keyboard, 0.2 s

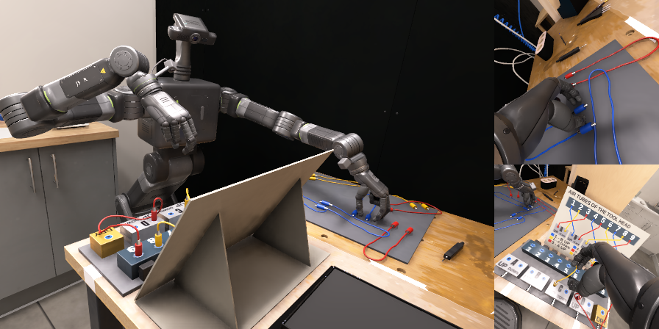R -147 203 721, 15 97 21, 82 0 -58, 27, tips 15 26 124, 24 68 125, 6 68 125, -10 40 66, -21 39 60. L 414 408 830, 0 100 1, -85 0 52, 28, tips 15 -26 124, 24 -68 125, 6 -69 125, -10 -41 67, -21 -39 60. Base. Camera 1292, 3 32 95, 100 -8 0

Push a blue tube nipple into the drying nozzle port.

R> x1 L> f1
